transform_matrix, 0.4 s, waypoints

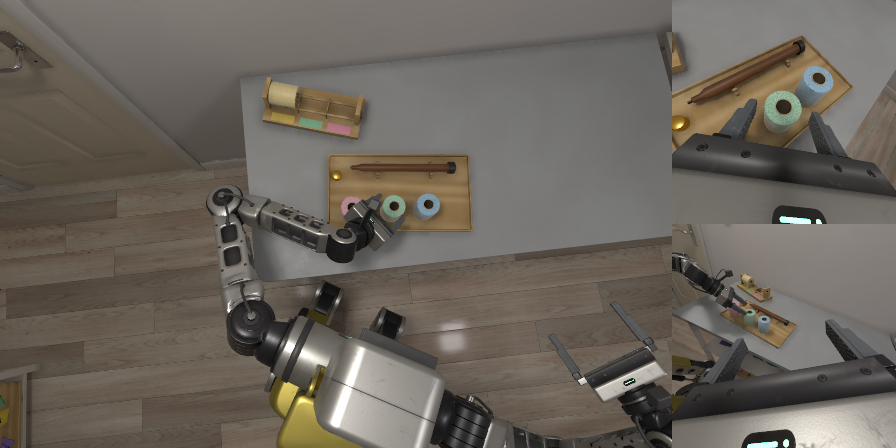R 317 -348 1140, 61 74 -30, 78 -49 39, 110. L 422 61 906, 70 -31 -64, -41 -91 0, 73. Base. Camera 187 94 1905, 15 7 -99, 41 -91 -1
right matrix: -0.141 0.781 0.608 0.317 0.466 -0.489 0.737 -0.348 0.873 0.388 -0.295 1.140; gripper: 0.110
left matrix: 0.587 -0.411 0.697 0.422 -0.265 -0.912 -0.314 0.061 0.765 0.000 -0.644 0.906; gripper: 0.073
base: 0.000 0.000 0.000

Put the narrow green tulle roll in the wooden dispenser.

left matrix: 0.587 -0.411 0.697 0.442 -0.266 -0.911 -0.314 0.052 0.765 -0.001 -0.645 0.870
